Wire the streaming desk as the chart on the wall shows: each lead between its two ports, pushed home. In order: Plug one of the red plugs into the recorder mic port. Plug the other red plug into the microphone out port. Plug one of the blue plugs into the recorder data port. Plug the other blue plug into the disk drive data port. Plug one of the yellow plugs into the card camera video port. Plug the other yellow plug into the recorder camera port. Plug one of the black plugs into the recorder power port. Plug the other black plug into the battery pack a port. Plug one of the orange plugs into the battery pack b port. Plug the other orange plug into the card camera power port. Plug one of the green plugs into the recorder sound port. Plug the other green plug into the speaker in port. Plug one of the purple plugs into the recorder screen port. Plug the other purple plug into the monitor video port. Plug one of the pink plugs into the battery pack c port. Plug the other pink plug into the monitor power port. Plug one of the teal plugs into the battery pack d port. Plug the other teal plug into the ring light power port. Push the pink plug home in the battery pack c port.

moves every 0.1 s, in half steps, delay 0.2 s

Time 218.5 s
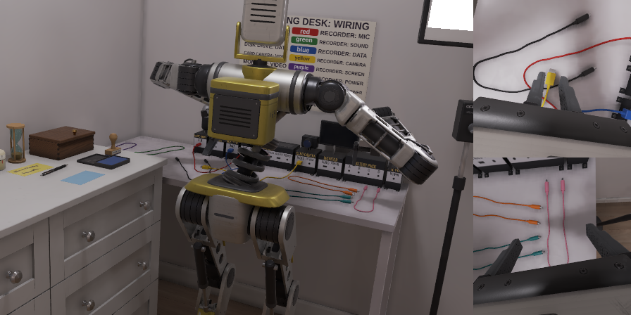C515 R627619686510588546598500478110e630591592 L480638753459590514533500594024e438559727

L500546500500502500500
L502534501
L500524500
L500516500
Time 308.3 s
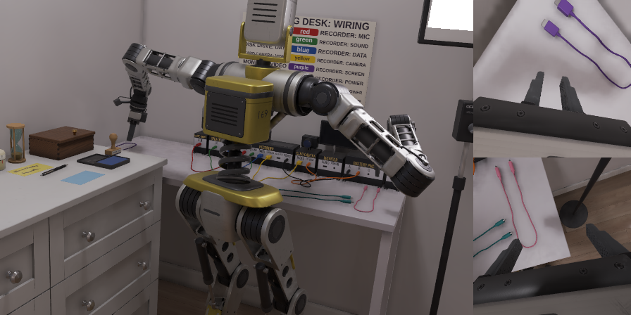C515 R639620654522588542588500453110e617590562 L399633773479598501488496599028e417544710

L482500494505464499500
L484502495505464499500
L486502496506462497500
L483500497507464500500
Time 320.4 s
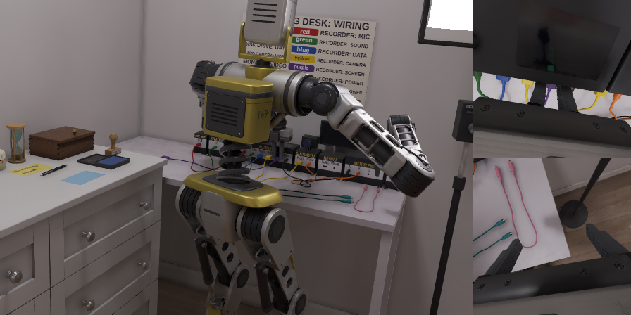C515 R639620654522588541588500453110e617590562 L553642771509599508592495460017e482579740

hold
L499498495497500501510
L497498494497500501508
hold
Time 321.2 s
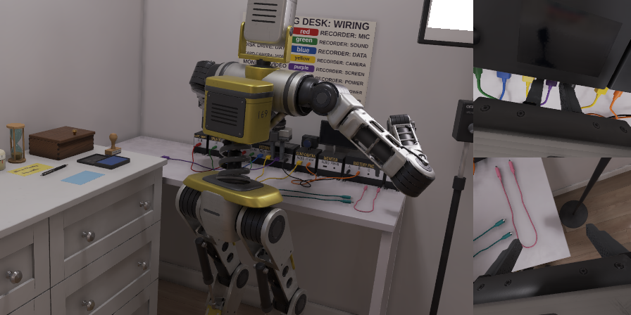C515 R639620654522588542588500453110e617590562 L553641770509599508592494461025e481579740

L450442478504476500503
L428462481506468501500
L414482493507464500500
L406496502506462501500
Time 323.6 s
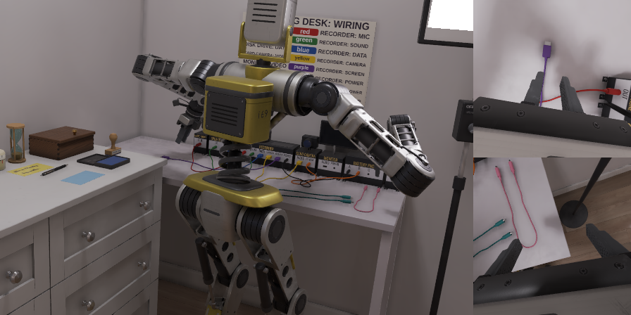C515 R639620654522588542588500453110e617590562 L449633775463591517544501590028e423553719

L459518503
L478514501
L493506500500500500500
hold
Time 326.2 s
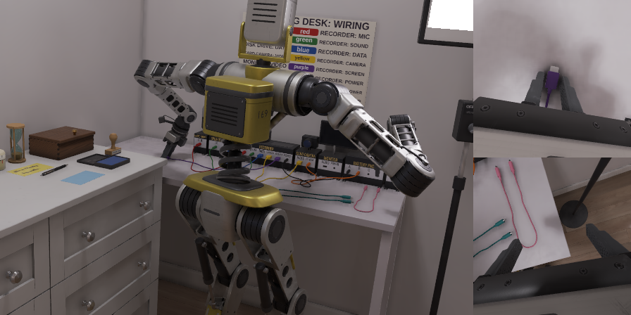C515 R639620654522588542588500453110e617590562 L436651778461591516538500592018e425558721

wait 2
L500470500
L505438499500504500500
L530430492500512500500
L558440485500520500500
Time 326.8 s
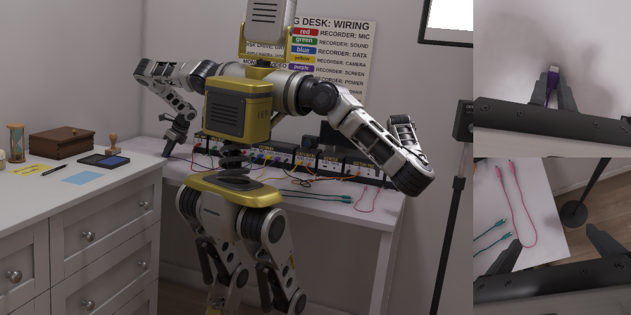C515 R639620654522588541588500453110e617590562 L436647778461590516538500592017e425557721

L584460480500526500500
L600478476500528500500
L606490474500528500500
L606492474500528500500
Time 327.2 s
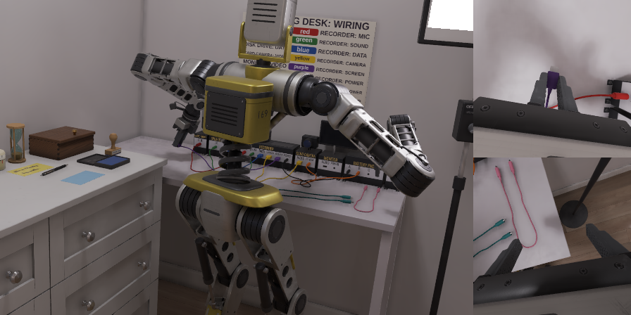C515 R639620654522588542588500453110e617590562 L451635774464591523553499585017e422552718

L606494474500530500500
L608494475500532500500e537536531
L609496474500532500500e547538535
L609496474500532500500e550538534
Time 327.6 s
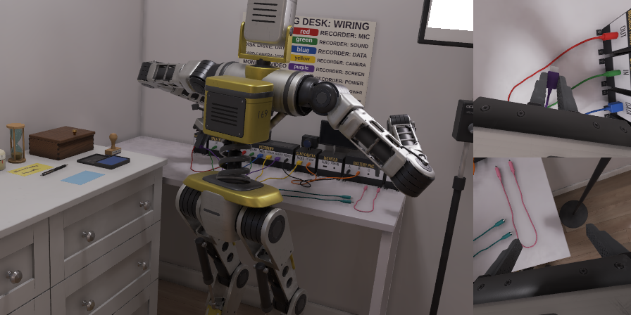C515 R639620654522588542588500453110e617590562 L474634768470590530571500571017e427559723

L607498473500534500500
L609498474500534500500
L609498474500534500500
L609498474500534500500
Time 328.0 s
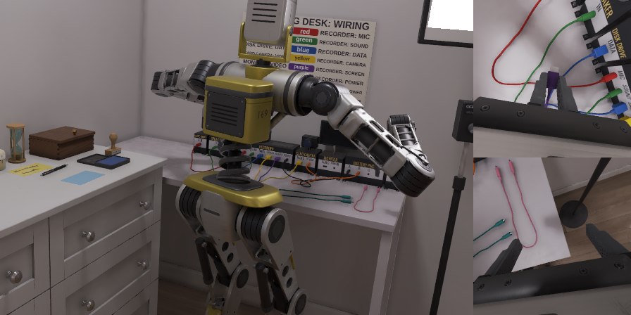C515 R639620654522588542588500453110e617590562 L498633762479590537586500551017e438567730

L609498474500534500500
L609500474500534500500
L609500474501534498500e583522517
L609500474501534498500e581516513
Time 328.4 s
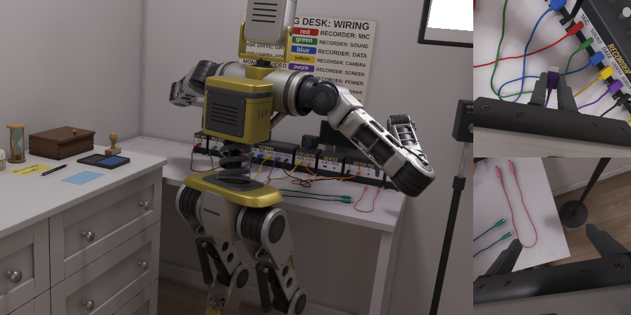C515 R639620654522588541588500453110e617590562 L522632756488590541596500527017e454576736

L610500475500534500500e585514509
L610502475500534500500e587512503
L611504477500532500500e585510497
L610504479501530498500e586506493
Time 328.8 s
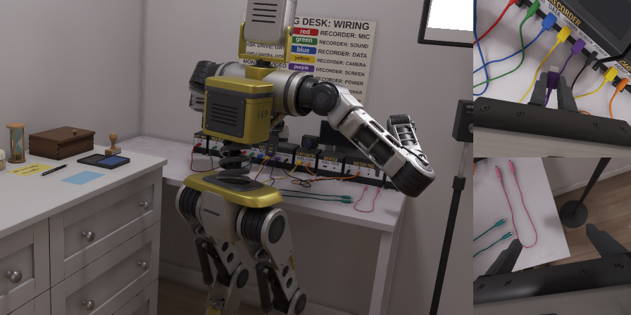C515 R639620654522588541588500453110e617590562 L546633750499590543600500501017e473581739

L610506479501530498500e583504489
L611508482499530497500e582502483
L609512485498528499500e583500477
L607516489500524500500e582498472
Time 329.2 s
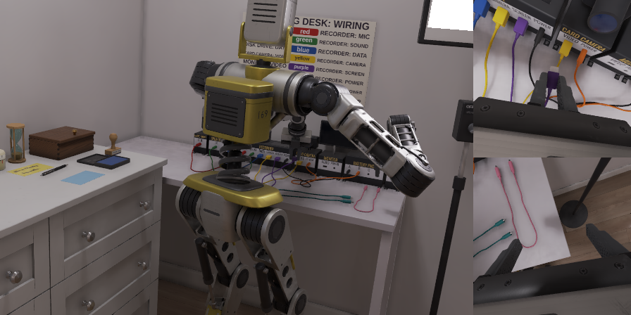C515 R639620654522588541588500453110e617590562 L571634746509590543598500478017e492582737

L593522497501518498500
L574524504501512498500
L549524511
L527522514
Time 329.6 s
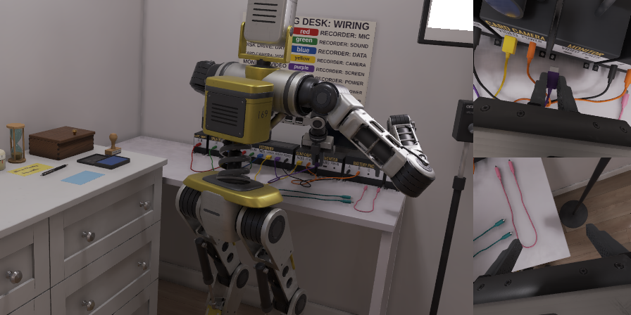C515 R639620654522588541588500453110e617590562 L592638744516590540593500463017e510582731

L508514510
hold
hold
L500500500
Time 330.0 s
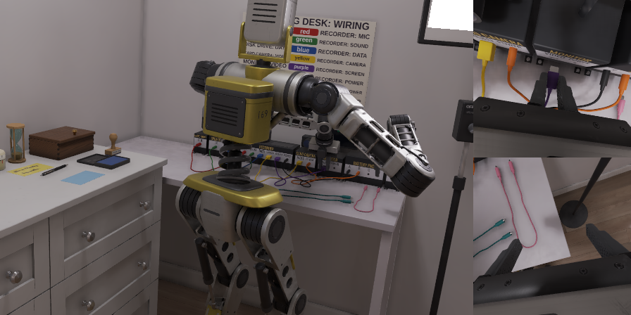C515 R639620654522588542588500453110e617590562 L598641746517590540592500461017e517583727

L499500502
L499500506
L498502511500502500500
L498502511
L500500512
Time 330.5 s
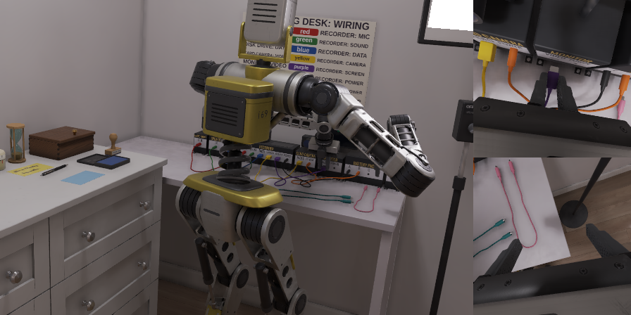C515 R639620654522588542588500453110e617590562 L597641746517590540592500461017e517583727

L501500510
L503500506
L503500506
L504500509
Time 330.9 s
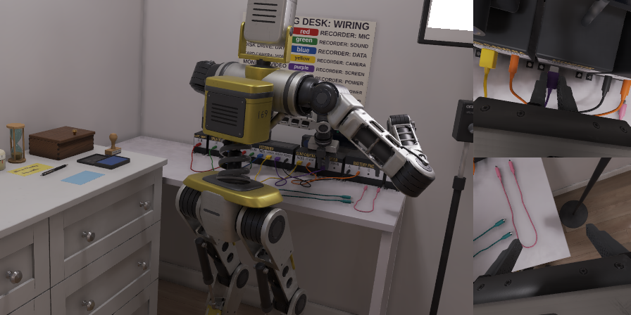C515 R639620654522588542588500453110e617590562 L597642749517590540592500461017e516583727

L504500509
L505500512
L506500513
L505500515
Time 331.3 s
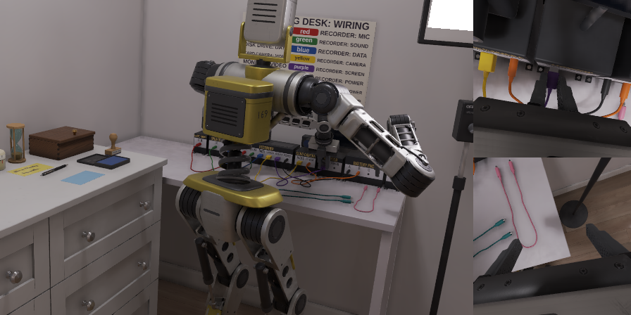C515 R639620654522588542588500453110e617590562 L598642750517590540592500461017e517582727

L506500517
L508500518
L508500521
L506500517
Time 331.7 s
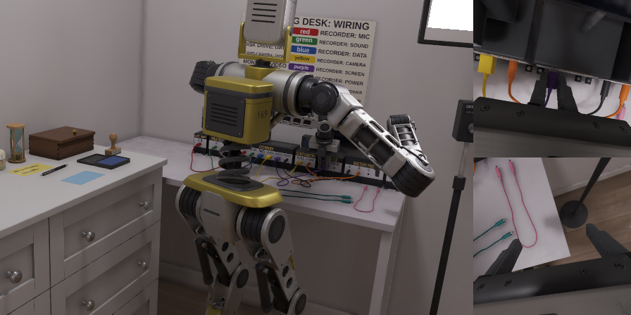C515 R638619653522588542588500453110e617590562 L598642751516591539592500461017e518582726

L506500517
hold
L503500511
L501500505
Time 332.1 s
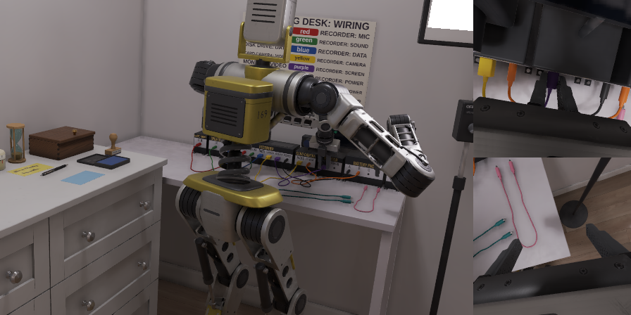C515 R638619653522588542588500453110e617590562 L599642752516591539592500460017e519582726

L500500500
L499500497
L498500496
hold
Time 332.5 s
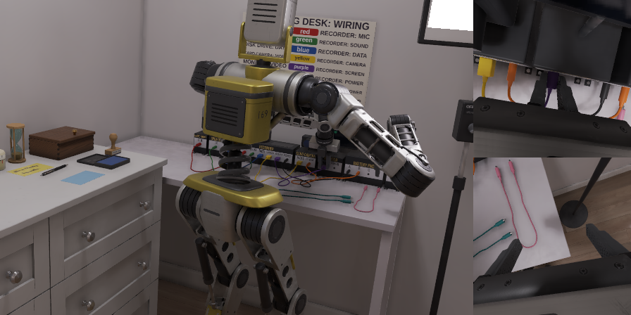C515 R639620654522588542588500453110e617590562 L599642752517590540592500461017e518582727

hold
R498504527500500500460 L498500496499500502510
R497510556500500500460 L497496494499500502508
R496516577500498500460 L495472485
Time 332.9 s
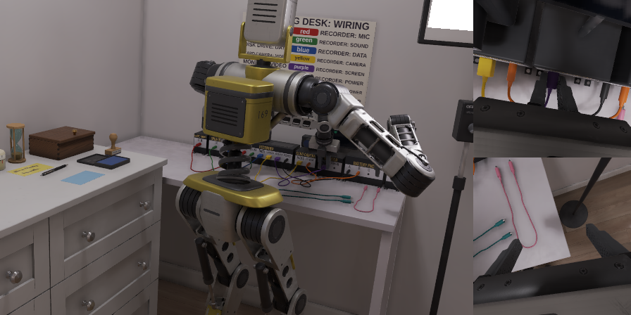C515 R639620654522588541588500453110e617590562 L599642751518590540592500460020e518582727

R494520589499496502460 L487448478500502500514e482478522
R493518598497494501460 L462438478500506500500
R492518600497494501486 L438444482500512500500
R493520598497494501500 L415462494500514500500
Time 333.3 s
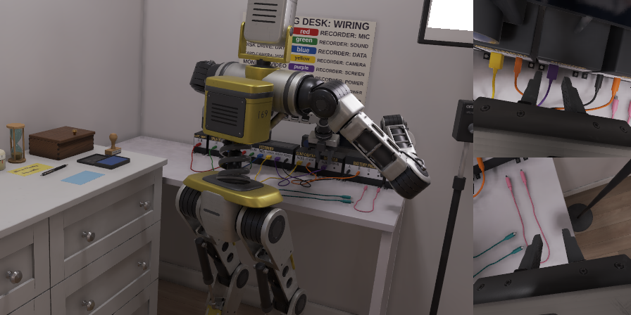C515 R638623672521589541589500455025e621597578 L596634748518590540591500459039e516580729

R494520596497494501500 L400476501500516500500
R494522596499494502500 L393486504500516500500
R494524596499494502500 L394488507500516500500e382482523
R494526596499496502500 L393488509500518500500
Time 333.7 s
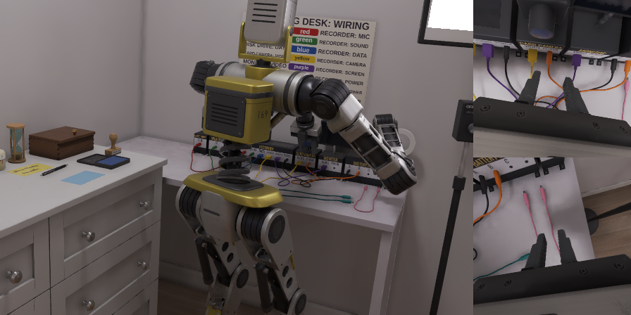C515 R636628694518590540591500459021e622603602 L577626746523589538586500449039e497578738

R494526592500496500500 L393490509500518500500
R494524578500498500500 L393490509502518501500
R497524561 L393490509502518501500
R498522538500500500500 L393490509500516500500
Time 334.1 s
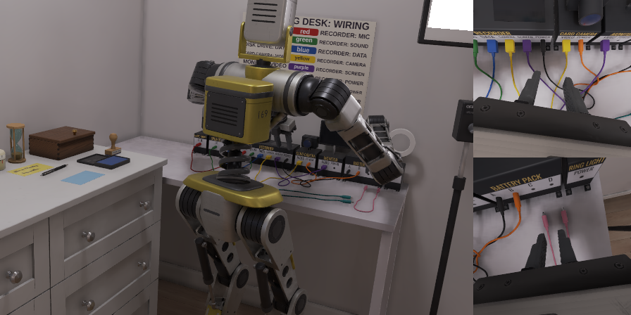C515 R635633714516591539593500462021e618602622 L554623748529589536579500438039e470574741

R498518522 L393492509500516500500
R499512509 L394490510500514500500
L397492509500512500500
L412492508500508500500
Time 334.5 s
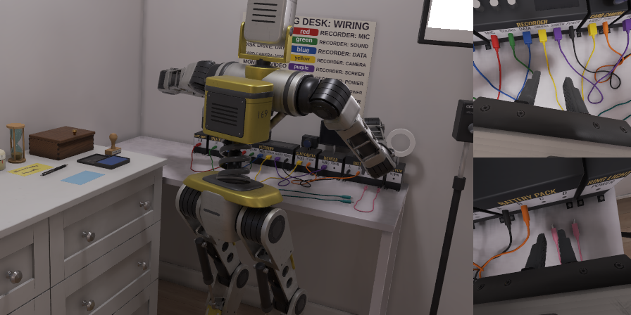C515 R635637722516591538593500462021e615601631 L530621750533589532570500429039e444566734

L431494506
R502502501 L463498504
hold
hold
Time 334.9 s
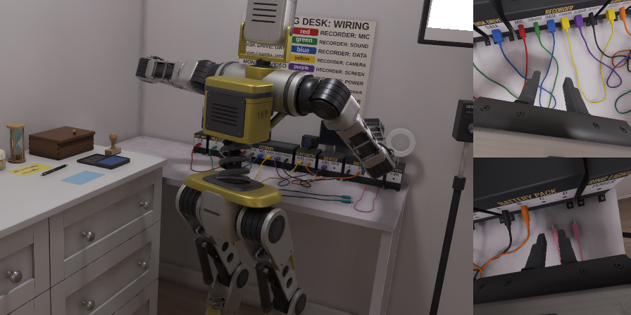C515 R635637722516591539593500462021e615601631 L513619752535588531567500426039e426555722

hold
R500522500502498501500
R502546501
R502552501500498500500
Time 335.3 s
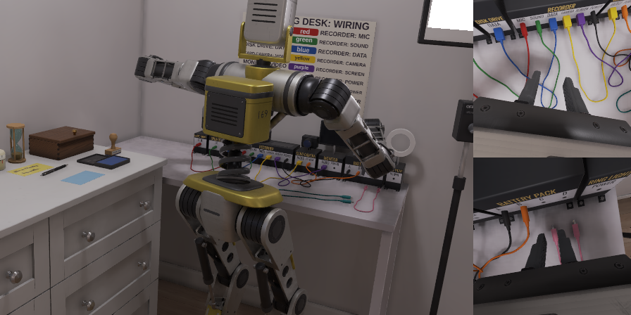C515 R635638723516591539593500462021e615601631 L513620752535589531567500426039e425554721

R500540500
R500530500
R500524500
R500516500
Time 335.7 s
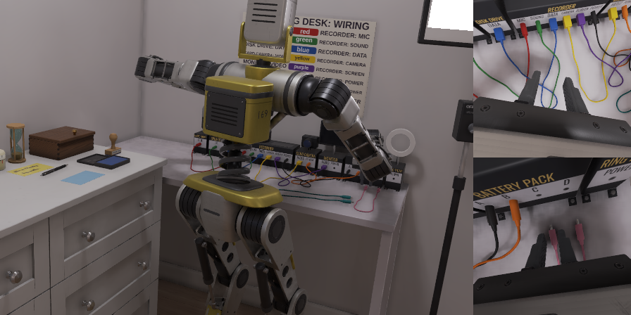C515 R635648723515591540593500464021e613603630 L513620752535589531567500426039e425554721

R498510499
hold
R500502500
R502500501500500500479
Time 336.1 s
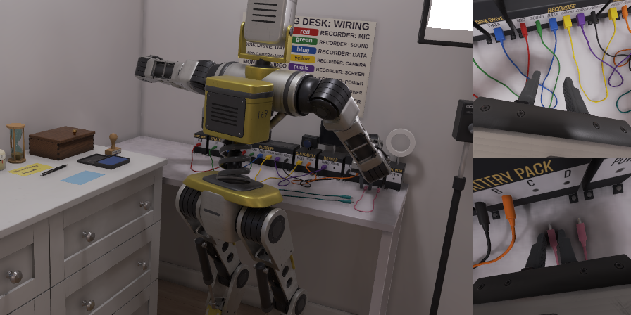C515 R635651723515591539593500464021e612604630 L513620752535589531567500426039e425554721

hold
R500500500
hold
hold
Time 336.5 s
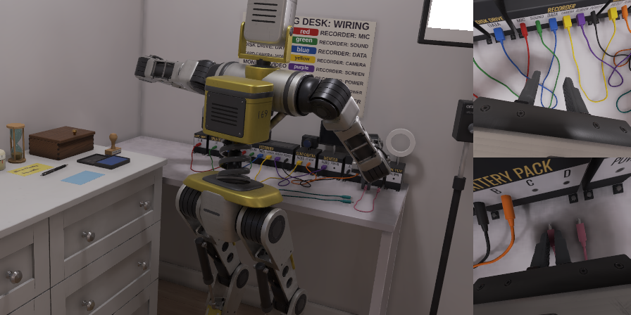C515 R635651723515591539593500464010e612604630 L513620752535589531567500426039e425554721

R500500500
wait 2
R500470500
R498436499
R491416499500502500500
R486422501497504501500
R493472519497504501500
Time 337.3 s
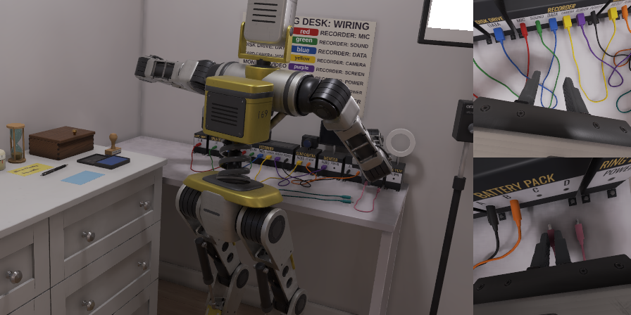C515 R635644723515590540593500464010e613603630 L513620752535589531567500426039e425554721

R505526535
R510542534
R507528523
R505514512
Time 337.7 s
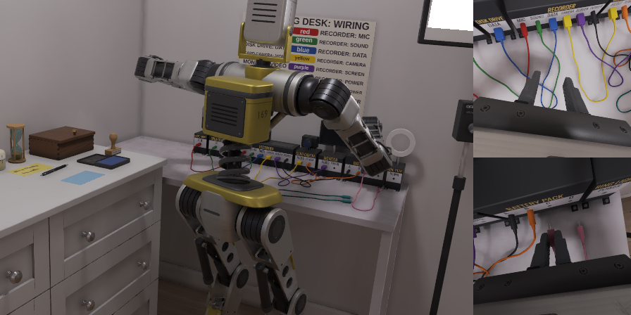C515 R634638726516591538592500461010e613600635 L513620752535589531567500426039e425554721

hold
hold
hold
hold
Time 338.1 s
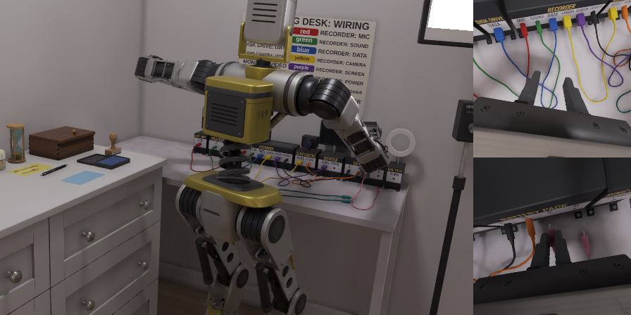C515 R635642730516591538592500461010e612599638 L513620752535589531567500426039e425554721

R505500503
R511498504500502500500
R510498506
R508498507
R507498509
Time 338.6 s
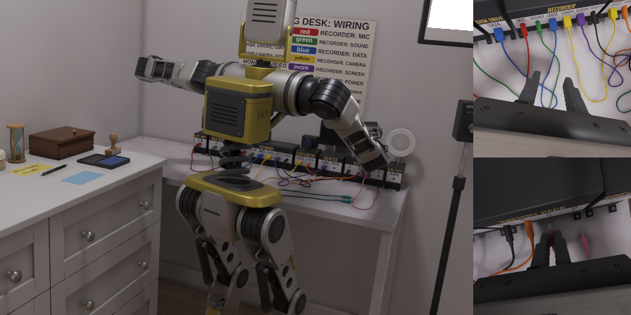C515 R636642730516591538592500461010e612598639 L513620752535589531567500426039e425554721

R504500509
R504500509
R504500509
R504500509
